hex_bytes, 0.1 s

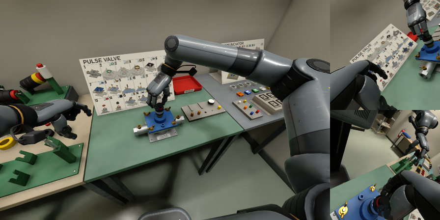R -23 351 385, 1 100 2, -79 2 -61, 20, tips 17 29 123, 25 65 124, 6 66 123, -13 40 60. L -290 314 249, 3 98 19, -10 19 -98, 46, tips 17 -4 124, 27 -89 125, 6 -44 75, -13 -40 66. Base. Head -8 45. Camera 533, 0 71 71, 100 0 0

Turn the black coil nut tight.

7F57FC8017FD7F6A89F3B8008008008008008008008008007FF80D7F7800800800800800800847800800800800800800800800800800800800800800800800800
